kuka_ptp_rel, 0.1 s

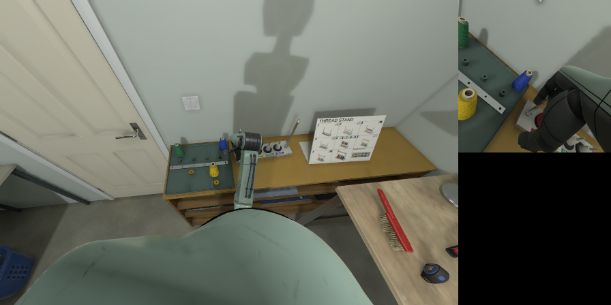R joints -15 13 120 13 -97 -16, 560 198 195, 1 0 -100, 80 60 1, 40, tips 20 16 149, 19 96 150, 8 53 90, -13 48 79. Torso joints 744. Base. Head 24 54. Camera 97 30 865, 54 24 -81, 41 -91 0

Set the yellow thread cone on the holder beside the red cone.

PTP_REL {A1 -3.11, A2 -0.79, A3 0.63, A4 -1.87, A5 0.39, A6 2.02}
GRIP(39.7)
